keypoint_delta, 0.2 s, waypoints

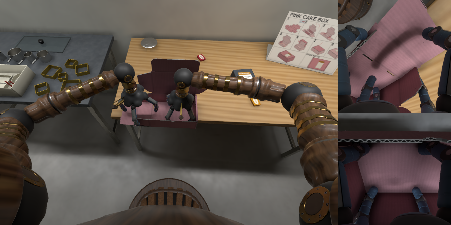R 58 789 466, 0 100 0, -68 -1 74, 140, tips 0 -80 179, 77 -1 179, 0 80 179, -76 -1 179. L -161 768 474, 7 100 0, -100 7 5, 151, tips 0 86 179, 84 0 179, 0 -84 179, -86 0 179. Base. Camera 810, 0 86 51, 100 0 0

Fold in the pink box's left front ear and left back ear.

R500517500497499504503500497t500500500i515506500m500500500r482506500 L498501501521503499491496500t500495500i488500500m500512500r511500500 B500500500
